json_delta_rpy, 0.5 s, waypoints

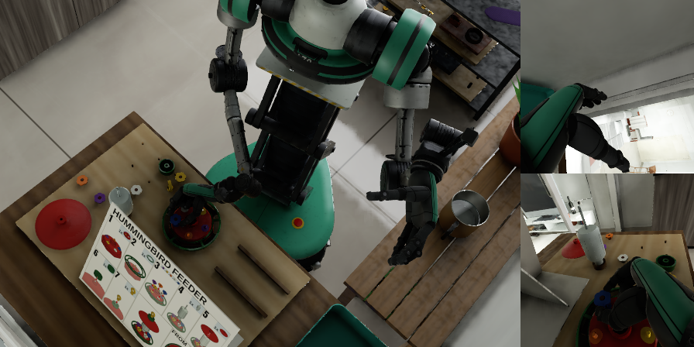R 497 -129 82, 73 -18 -66, -23 -97 1, 15, tips 15 25 124, 15 66 125, 7 45 64, -10 43 57, -22 41 52. L 530 323 673, 83 -55 10, -55 -78 31, 96, tips 15 12 123, 21 -106 124, 4 -106 125, -13 -107 122, -28 -104 102. Base. Camera 1011 224 1628, -43 -13 -89, -47 88 10

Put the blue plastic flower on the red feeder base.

{"right": {"position": {"x": -0.3, "y": -0.4, "z": -12.1}, "rotation": {"roll": 0.0, "pitch": -0.2, "yaw": 0.1}, "grip": 0.00, "thumb": {"thumb_x": 0.4, "thumb_y": 8.6, "thumb_z": -2.0}, "index": {"index_x": 1.2, "index_y": -8.4, "index_z": -2.1}, "middle": {"middle_x": 0.0, "middle_y": 0.1, "middle_z": 0.2}, "ring": {"ring_x": -0.4, "ring_y": -0.4, "ring_z": -0.7}, "little": {"little_x": 0.3, "little_y": -0.1, "little_z": 0.1}}, "left": {"position": {"x": 0.2, "y": -0.4, "z": -0.1}, "rotation": {"roll": 0.0, "pitch": 0.0, "yaw": 0.1}}, "base": {"forward": -0.2, "left": -0.1, "turn_left": 0.0}}
